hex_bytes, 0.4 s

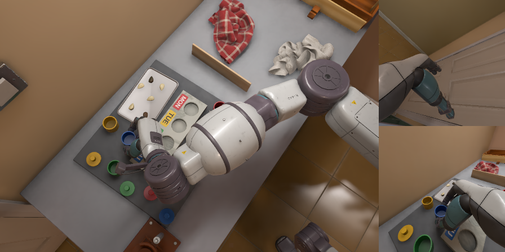R -141 814 222, -55 83 10, 18 0 98, 21, tips 22 29 153, 23 86 154, 9 54 90. L -266 431 -286, -85 18 49, 38 -43 82, 119, tips 21 13 152, 30 -130 154, 6 -130 154. Base. Camera 870, 4 95 31, 100 -4 0

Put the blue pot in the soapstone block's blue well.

78072364A9F281151FF2F7F68127FE7F87E980080180C7C0800800800800800800000800800800800800800800800800800800800
